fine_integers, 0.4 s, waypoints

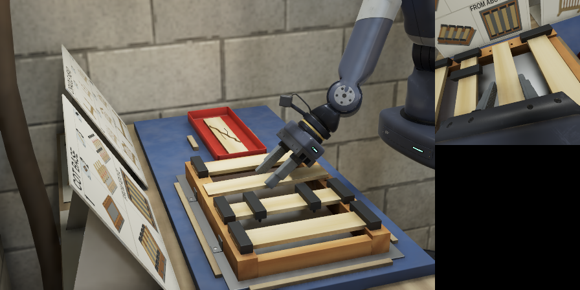R 597 123 83, 74 -9 -66, -12 -99 1, 49. Base. Camera 1081 1092 617, -33 -86 -39, -93 38 -4
59728,12298,8292,28100,-1659,12672,4903,0,0,0

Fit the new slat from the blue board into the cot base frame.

60302,12117,7778,28049,-1522,12842,3805,3,1,3
